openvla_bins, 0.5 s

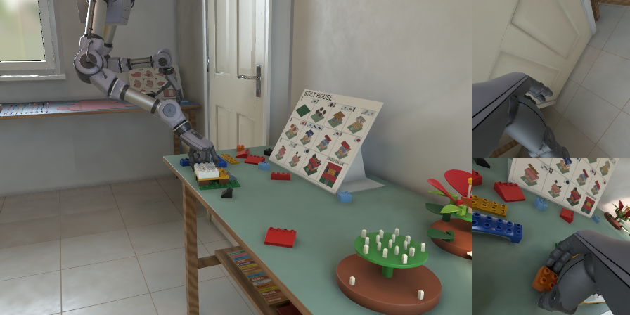R -114 37 1428, 0 96 27, 98 5 -21, 43, tips 15 18 124, 23 76 125, 5 76 126, -11 40 66, -27 38 60. L -366 -310 2205, -49 77 41, -87 -42 -26, 96, tips 15 12 123, 26 -105 124, 5 -106 125, -16 -106 122, -39 -101 104. Base. Camera 428, 0 -97 -26

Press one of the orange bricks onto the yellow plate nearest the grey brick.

128 129 127 128 128 128 68 128 132 128 128 124 128 128 121 128 128 128 128 128 128 128 128 128 128 128 128 128 255 128 128 128 128 128 128 128 128 128 128 128 128 128 128 128 128 128 128
